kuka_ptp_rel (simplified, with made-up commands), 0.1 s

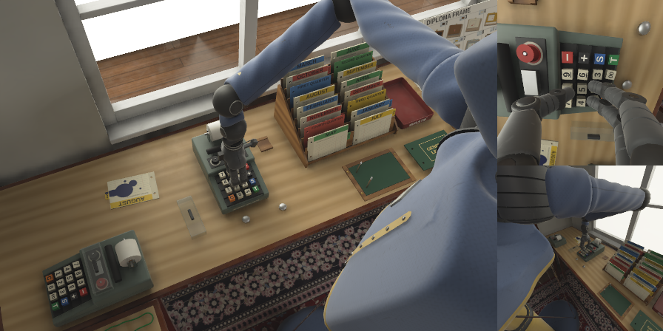R joints 79 35 -111 106 -66 -16 9, 648 -158 104, 1 0 -100, -87 49 -1, 22, tips 0 -21 175, 15 23 178, -15 23 178. Torso joints 907. Base. Camera 177 454 1357, 30 -45 -84, -80 -60 3

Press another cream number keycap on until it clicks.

PTP_REL {A1 -0.09, A2 -0.04, A3 -0.02, A4 -0.22, A5 0.08, A6 0.04, A7 -0.17}
GRIP(25.3)
